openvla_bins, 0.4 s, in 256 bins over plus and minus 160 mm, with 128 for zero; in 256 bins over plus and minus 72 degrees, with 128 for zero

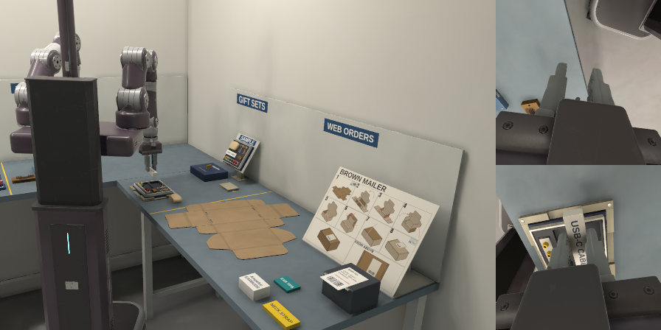R -451 14 2100, -4 95 30, 85 -12 51, 21. L -784 -40 2040, -4 96 29, 14 29 -95, 30. Base. Camera 742, 4 -95 -29

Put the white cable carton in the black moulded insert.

122 156 98 128 128 128 48 128 128 128 128 128 128 82 128 128 128
